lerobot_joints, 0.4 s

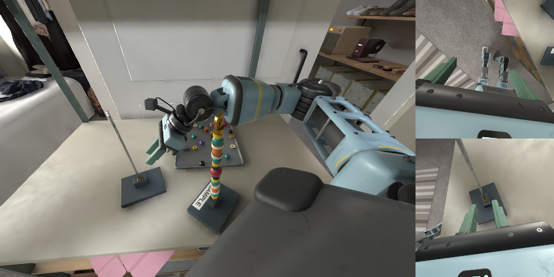R joints 117 58 -87 118 -87 47 -5, 518 -140 137, 32 63 -71, 89 -46 0, 30. L joints 155 47 -84 127 130 -100 84, 318 181 287, 0 0 -100, 0 -100 0, 110. Torso joints 386. Base. Head -43 40. Camera 184 -58 458, 56 -52 -65, -68 -73 0
{"right_j1.pos": 117.4, "right_j2.pos": 58.4, "right_j3.pos": -87.3, "right_j4.pos": 117.8, "right_j5.pos": -86.5, "right_j6.pos": 46.9, "right_j7.pos": -4.5, "right_grip.pos": 28, "left_j1.pos": 154.7, "left_j2.pos": 47.4, "left_j3.pos": -84.4, "left_j4.pos": 127.1, "left_j5.pos": 129.5, "left_j6.pos": -99.6, "left_j7.pos": 84.4, "left_grip.pos": 100, "t1.pos": 386.0, "forward.pos": 0.0, "left.pos": 0.0, "turn_left.pos": 0.0, "pan.pos": -42.8, "tilt.pos": 40.3}

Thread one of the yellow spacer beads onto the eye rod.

{"right_j1.pos": 112.6, "right_j2.pos": 67.9, "right_j3.pos": -83.6, "right_j4.pos": 109.0, "right_j5.pos": -69.6, "right_j6.pos": 52.3, "right_j7.pos": -32.5, "right_grip.pos": 28, "left_j1.pos": 154.6, "left_j2.pos": 47.4, "left_j3.pos": -84.5, "left_j4.pos": 127.2, "left_j5.pos": 129.5, "left_j6.pos": -99.5, "left_j7.pos": 84.4, "left_grip.pos": 100, "t1.pos": 386.5, "forward.pos": -0.1, "left.pos": 0.0, "turn_left.pos": 0.0, "pan.pos": -42.6, "tilt.pos": 40.3}
